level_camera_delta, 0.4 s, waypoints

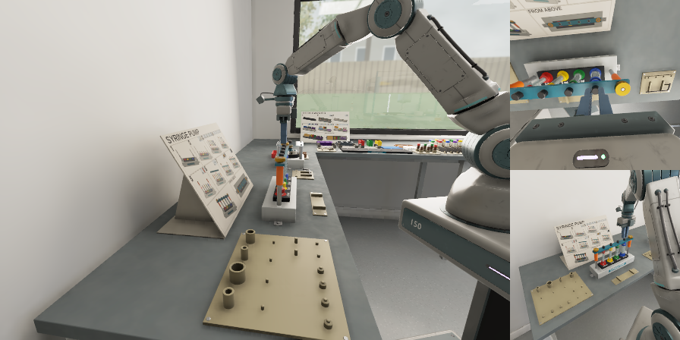R 105 129 891, 1 100 0, 16 0 99, 12. Camera 338, 0 26 96, 100 1 0

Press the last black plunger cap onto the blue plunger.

R500503500500500500516
